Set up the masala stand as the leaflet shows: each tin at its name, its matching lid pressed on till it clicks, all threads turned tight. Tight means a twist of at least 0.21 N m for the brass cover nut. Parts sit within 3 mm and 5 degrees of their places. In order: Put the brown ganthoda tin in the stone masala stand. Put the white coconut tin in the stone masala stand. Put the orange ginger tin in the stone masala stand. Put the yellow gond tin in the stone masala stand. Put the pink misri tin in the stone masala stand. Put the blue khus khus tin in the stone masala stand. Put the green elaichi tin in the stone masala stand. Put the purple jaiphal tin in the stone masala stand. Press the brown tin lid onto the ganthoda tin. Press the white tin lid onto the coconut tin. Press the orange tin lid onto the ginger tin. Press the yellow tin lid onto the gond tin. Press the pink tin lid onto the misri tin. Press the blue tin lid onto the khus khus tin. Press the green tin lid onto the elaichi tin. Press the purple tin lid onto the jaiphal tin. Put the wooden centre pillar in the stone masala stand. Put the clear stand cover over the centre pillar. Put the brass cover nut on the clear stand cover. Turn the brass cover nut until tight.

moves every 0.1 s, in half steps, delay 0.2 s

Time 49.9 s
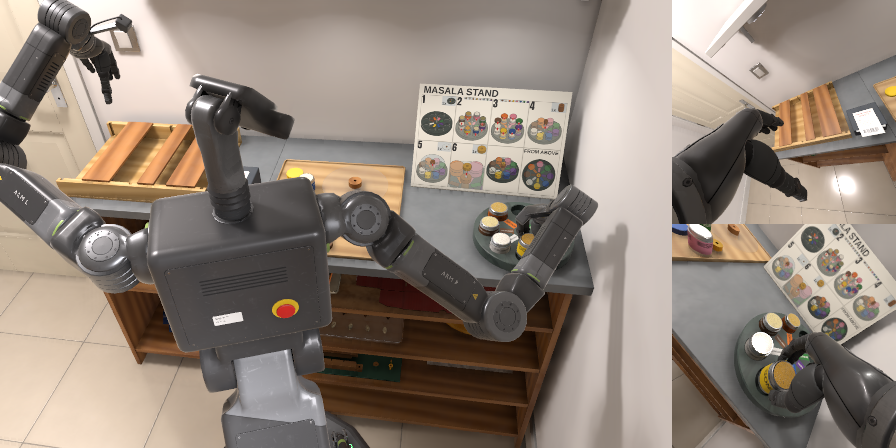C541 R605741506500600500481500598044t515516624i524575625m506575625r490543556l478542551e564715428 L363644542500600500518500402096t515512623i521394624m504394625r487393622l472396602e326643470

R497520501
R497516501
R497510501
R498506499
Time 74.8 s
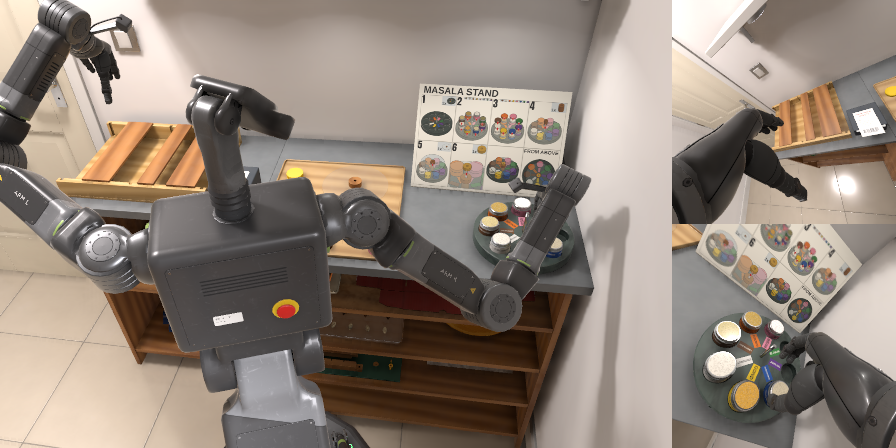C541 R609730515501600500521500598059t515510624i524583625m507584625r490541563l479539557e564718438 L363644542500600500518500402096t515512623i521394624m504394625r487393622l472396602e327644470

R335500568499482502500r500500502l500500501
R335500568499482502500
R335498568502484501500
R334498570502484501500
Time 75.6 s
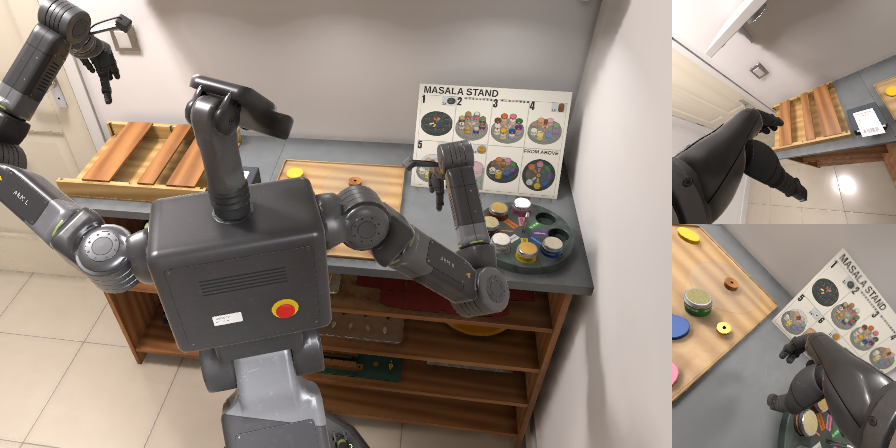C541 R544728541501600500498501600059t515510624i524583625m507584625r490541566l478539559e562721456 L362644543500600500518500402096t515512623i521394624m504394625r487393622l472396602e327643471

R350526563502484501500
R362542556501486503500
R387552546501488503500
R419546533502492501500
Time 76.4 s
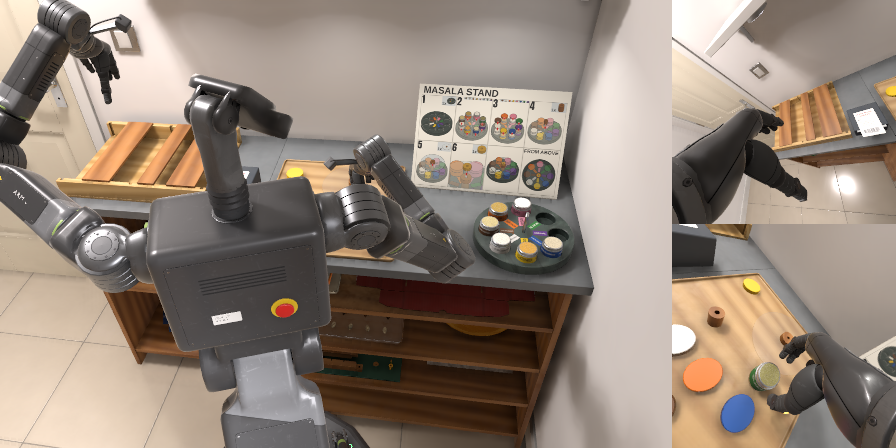C541 R501739559500600500482500598059t515510624i524583625m507584625r490541566l478539559e550725480 L362644543500600500518500402096t515512623i521394624m504394625r487393622l472396602e327643471

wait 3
R501498498
R503500497
hold
hold
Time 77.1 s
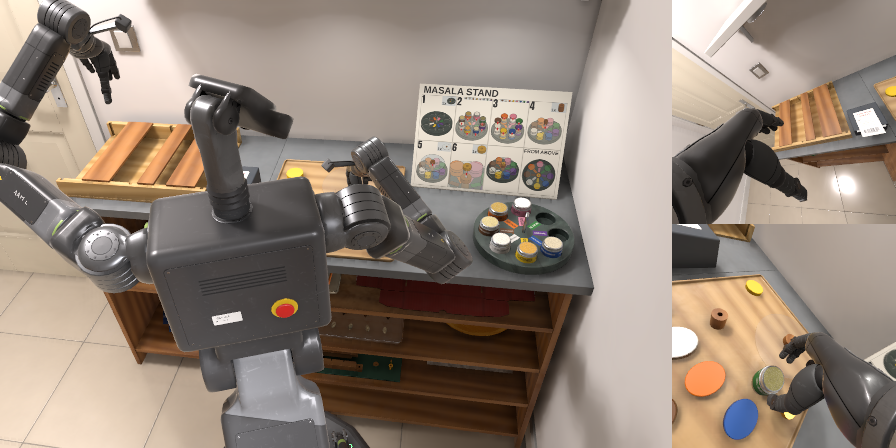C541 R500740559500600500481500598059t515510624i524583625m507584625r490541566l478539559e549726480 L362644543500600500518500402096t515512623i521394624m504394625r487393622l472396602e327643470

hold
R499504497
R499514497
R499530497
R499542497
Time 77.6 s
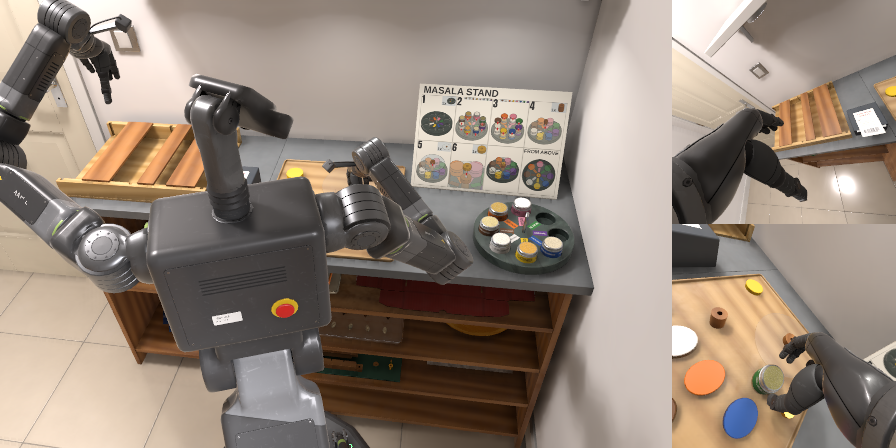C541 R500741559500600500481500598059t515510624i524583625m507584625r490541566l478539559e549726479 L362644543500600500518500402096t515512623i521394624m504394625r487393622l472396602e327643471

R499540497
R500526500
R500512500
hold
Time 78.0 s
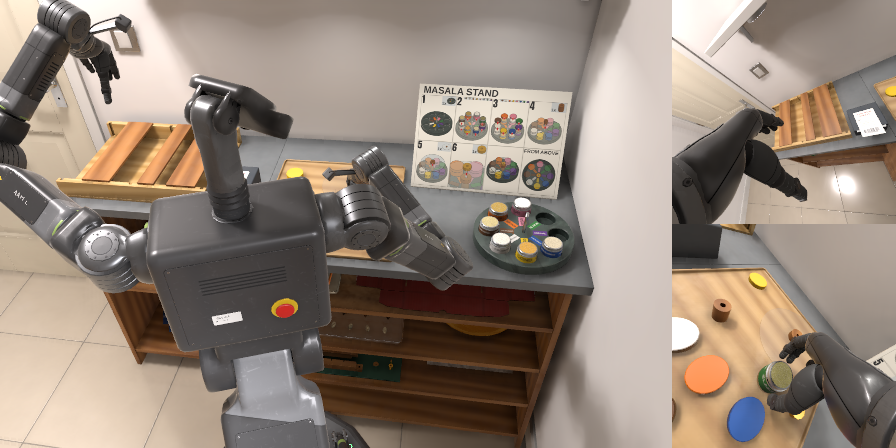C541 R500748559500600500481500598059t515510624i524583625m507584625r490541566l478539559e549728476 L362644543500600500518500402096t515512623i521394624m504394625r487393622l472396602e327644471

hold
hold
Rt500503500i500497500m500497500
Rt500505500i500494500m500495500
Rm500495500
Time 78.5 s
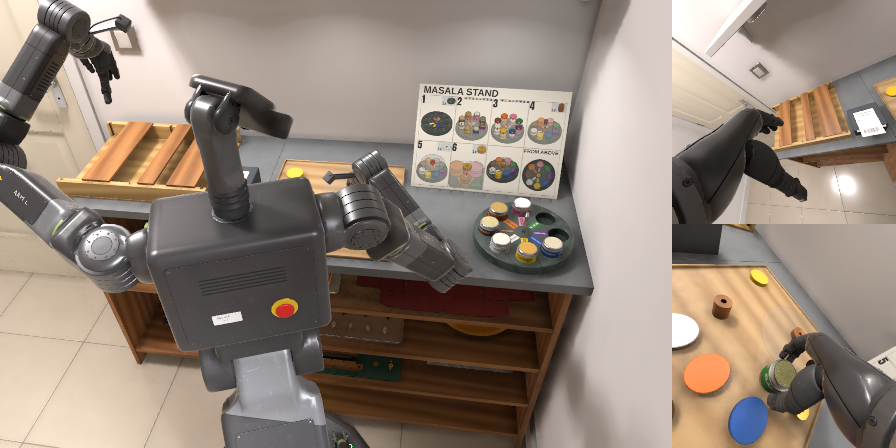C541 R500749559500600500481500598059t515510624i524583625m507584625r490541566l478539559e548728476 L362644543500600500518500402096t515512623i521394624m504394625r487393622l472396602e327643471

Rt500504500i500495500m500495500
Rt500504500i500496500m500495500
Rt500504500
Rt501506499i499498500r500500499
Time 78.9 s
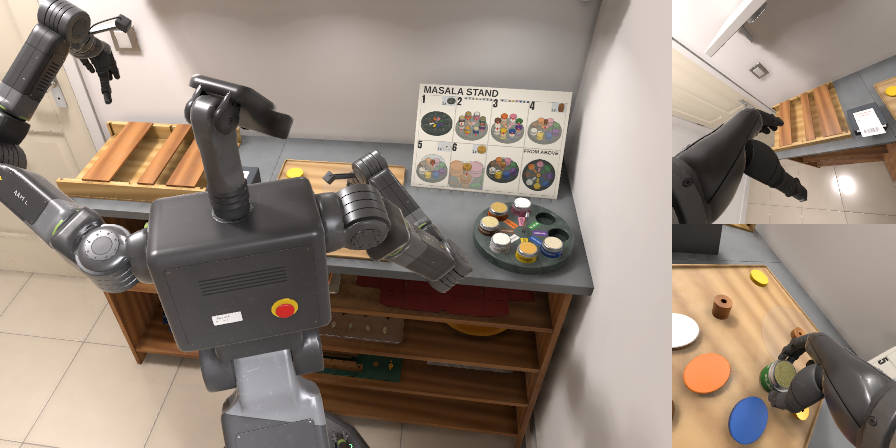C541 R500749559500600500481500598047t515515625i524577625m507577625r490541566l478539559e548728476 L362644543500600500518500402096t515512623i521394624m504394625r487393622l472396602e327643471

Rt502520496i499491499m499492497r500500497l501500498
R501496498t503532491i498485497m499485495
R501490498t502528493m500486496r500500497l501501497
R503480499t501526494r500500497
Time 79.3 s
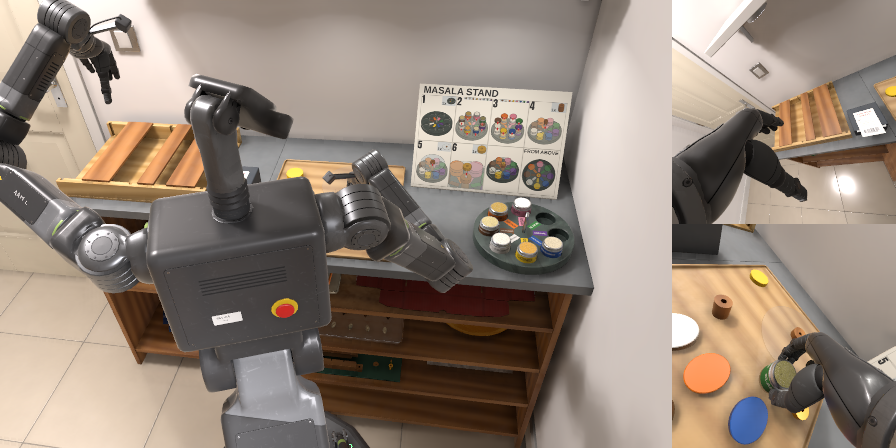C541 R500749559500600500481500598043t515518624i524576625m506576625r490541564l479539558e548728476 L362644543500600500518500402096t515512623i521394624m504394625r487393622l472396602e327643471

R513458498500502500500t501522496i499487498m500488497r500500497l501500498
R529436495500504500500t500519497i499490499m500490498r500500497l500500498
R565422489500506500500t500516497i499492499m500492498r500500497l500500498
R601424482500510500500t500513498i499494499m500494499l500500498e554460478
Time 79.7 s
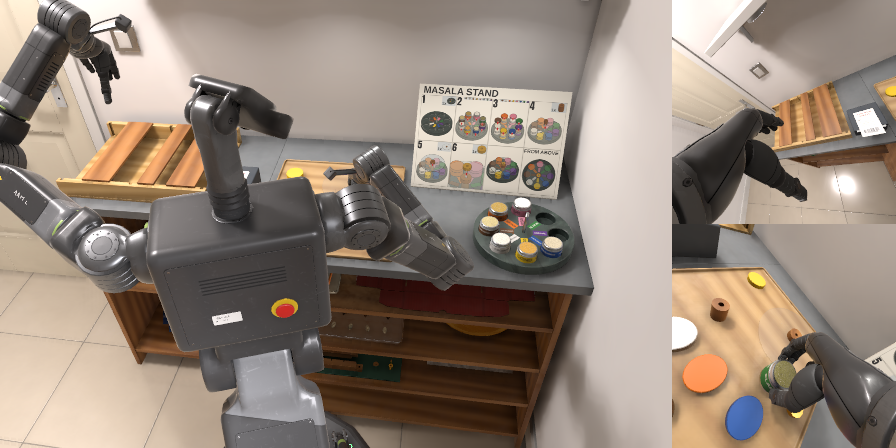C541 R503743559500600500483500598043t515517624i524575625m506575625r490541561l479540555e550726477 L362644543500600500518500402096t515512623i521394624m504394625r487393622l472396602e327643471

R635444477500512500500t500510499i499495499m500495499r500501497l500501498e562460449
R653466474500514500500t500508499l500501498e555468432
R661486475498516499500i500496499m500496499e543476424
R663494474498518499500r499501499l500501499e528486429
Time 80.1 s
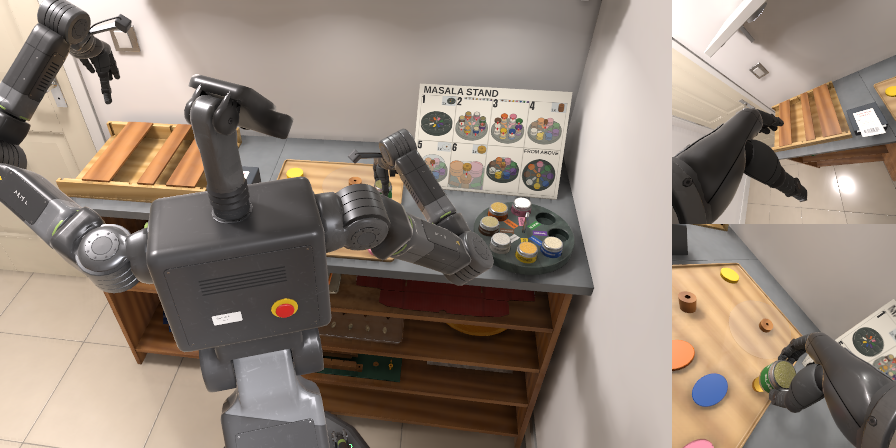C541 R525732555500600501490499599044t515516625i524575625m506576625r490541557l479541552e561719469 L362644543500600500518500402096t515512623i521394624m504394625r487393622l472396602e327644471

R663496476500518500500t500511499i500495500m500495499
R663498476501516498500t500513498i499494499m500494498r500501499
R663498476501516498500i499493499m500493498r500501499
R663498474499516497500
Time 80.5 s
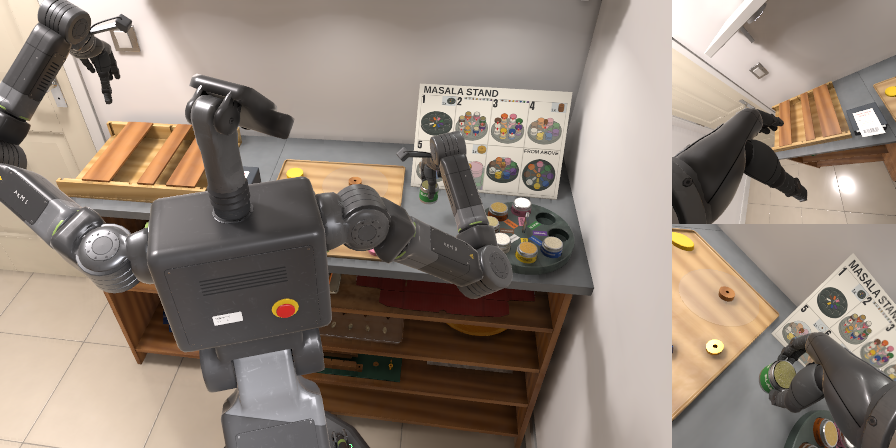C541 R557731551499600500501500600044t514517625i524575625m506576625r490542556l478542551e565717457 L362644543500600500518500402096t515512623i521394624m504394625r487393622l472396602e327644470

R663498474498516499500t501512498i499494499m500494499
R663498474501516498500
R661498475501518498500
R656498475499516497500
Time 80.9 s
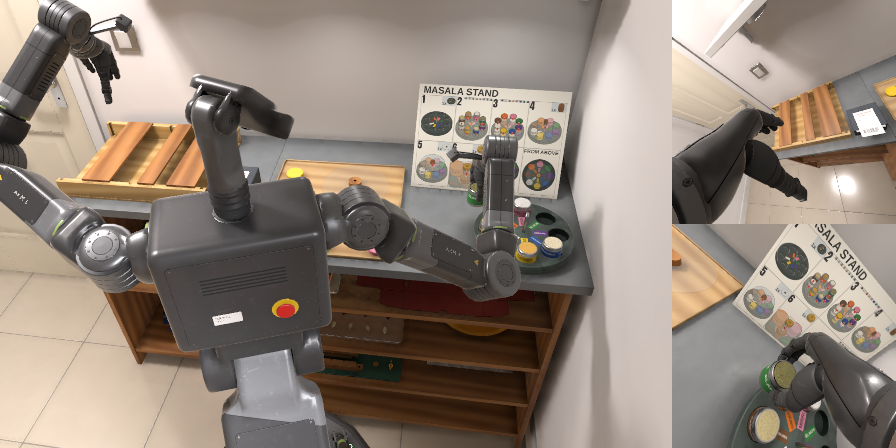C541 R584731547499600500510500600044t514516624i524575625m506575625r490543556l478542551e567715454 L363644543500600500518500402096t515512623i521394624m504394625r487393622l472396602e327643470

R645498478499516497500
R629502481501514498500
R601508484501512498500
R572512489499508497500
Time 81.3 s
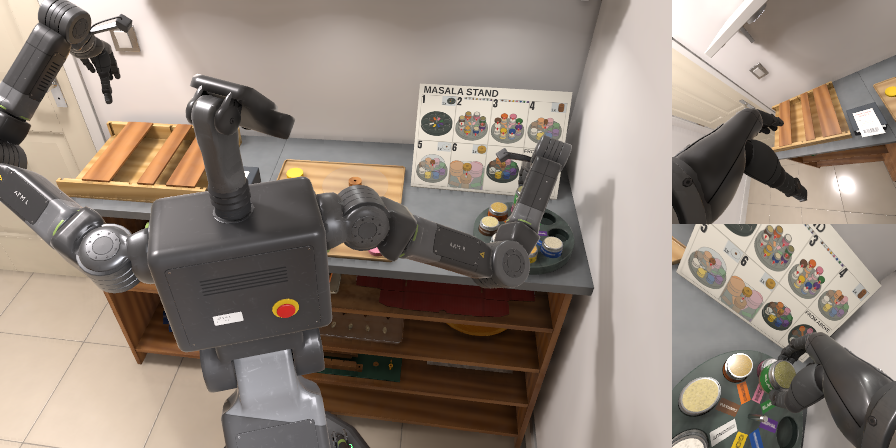C541 R613732542499600500520500598044t514516624i524575625m506575625r490543556l478542551e571709456 L363644543500600500518500402096t515512623i521394624m504394625r487393622l472396602e326643470

R540510495
R520506498
hold
hold
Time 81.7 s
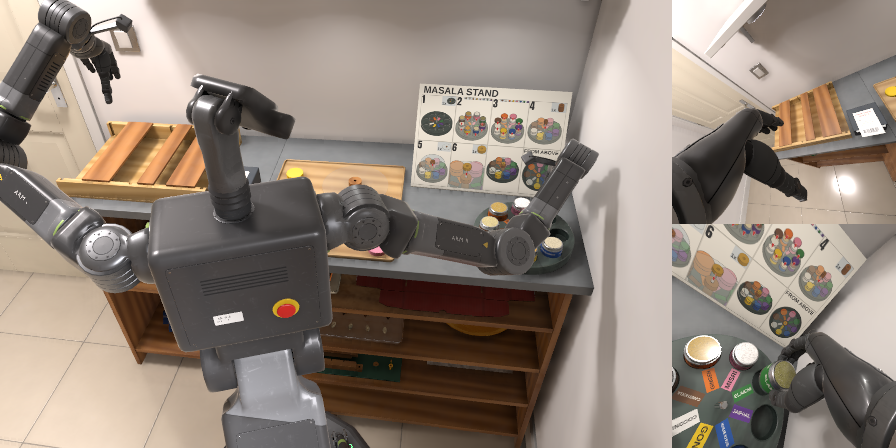C541 R627734540500600500525500597044t514516624i524575625m506575625r490543556l478542551e574703460 L363644543500600500518500402096t515512623i521394624m504394625r487393622l472396602e326644470

hold
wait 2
R496498501
hold
hold
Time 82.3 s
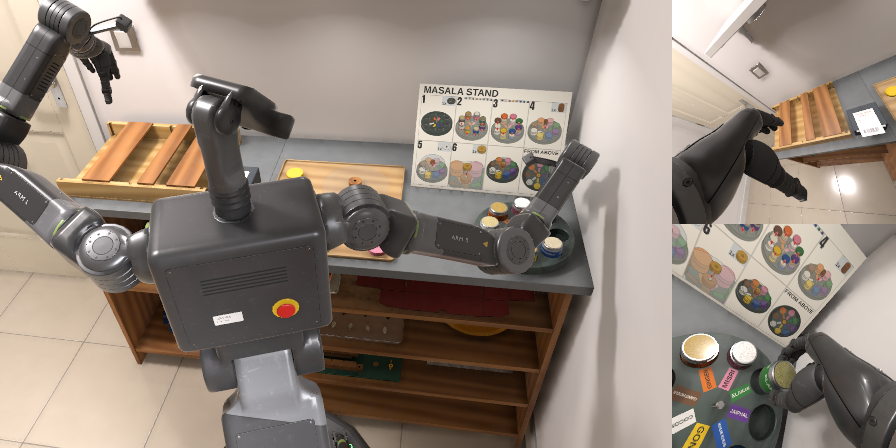C541 R627734540500600500525500597044t514516624i524575625m506575625r490543556l478542551e574703460 L363644543500600500518500402096t515512623i521394624m504394625r487393622l472396602e326644470

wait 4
R497502501
R497508501503500499500
R497522501
R497530501
